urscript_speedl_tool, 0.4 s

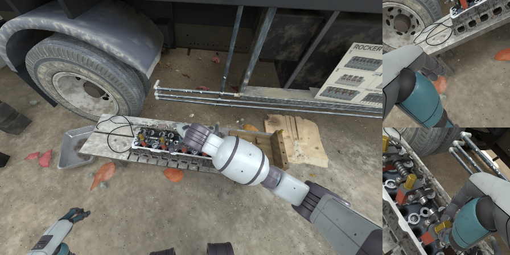R -35 669 372, 1 100 0, -33 0 95, 0, tips 20 45 153, 27 75 155, 9 56 87. L -431 695 -19, 0 100 0, 10 0 -100, 119, tips 21 13 152, 30 -130 154, 6 -130 154. Base. Head -6 55. Camera 1188, 0 82 57, 100 0 0

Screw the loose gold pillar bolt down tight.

speedl(in_tool([0.000, 0.000, 0.000, 0.00, 0.00, 0.00]), a=5) # right
rq_move(248) # right
set_thumb([0.001, -0.033, 0.006]) # right
set_index([-0.006, 0.034, 0.005]) # right
set_middle([0.000, 0.000, 0.000]) # right
speedl(in_tool([0.000, 0.000, 0.000, 0.00, 0.00, 0.00]), a=5) # left
rq_move(0) # left
set_thumb([0.000, 0.000, 0.000]) # left
set_index([0.000, 0.000, 0.000]) # left
set_middle([0.000, 0.000, 0.000]) # left
set_base([0.000, 0.000, 0.000])
set_head([0.00, 0.00])
